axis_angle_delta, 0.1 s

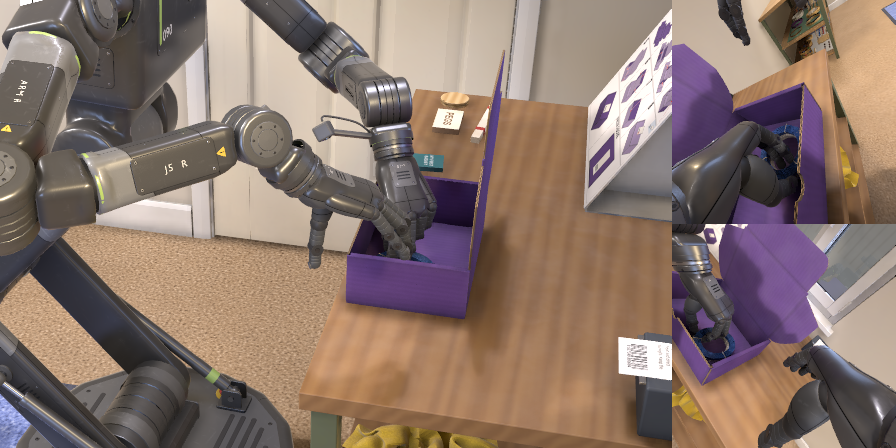R 427 -269 913, 12 6 -99, 90 42 14, 95, tips 15 -8 124, 21 102 126, 4 102 126, -13 102 121, -28 100 105. L 439 -59 790, 0 0 -100, -53 85 0, 16, tips 15 -29 124, 24 -60 126, 7 -60 125, -10 -42 57, -22 -41 51. Base. Camera 678 -1459 1662, -20 84 -50, 97 24 2

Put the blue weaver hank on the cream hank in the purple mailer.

right position: 0.0 0.0 0.0; gripper: 9.5; thumb: 0.0 0.1 0.0; index: 0.0 0.0 0.0; middle: 0.0 0.0 0.0; ring: 0.0 -0.1 0.0; little: 0.0 0.1 0.0
left position: -0.1 0.0 2.6; gripper: 1.8; thumb: 0.0 0.0 0.0; index: 0.0 -0.2 0.0; middle: 0.0 -0.2 0.0; ring: 0.0 0.1 0.0; little: 0.1 0.0 0.0
base: 0.0 0.0 0.0
